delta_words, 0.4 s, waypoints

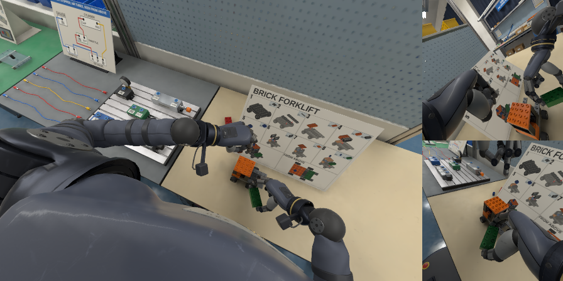R 158 605 101, -43 90 -5, -12 0 99, 59, tips 16 8 124, 23 82 126, 6 82 125, -10 43 56, -22 41 52. L 118 488 225, 46 89 3, -88 46 -15, 0, tips 21 -44 80, 17 -48 125, 6 -44 75, -10 -40 66, -22 -39 60. Base. Head 25 62. Camera 1493, 0 88 47, 100 0 0

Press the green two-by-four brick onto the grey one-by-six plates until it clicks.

R right 15 up 9 away 41 cw 17 close 15t501512499i500494500m500493499r500500500l500500501 L up 1 near 16 tipnear 1 cw 17 tipright 1t500500500i500500500m500501500r500501500l501501501 B500500500 E499500
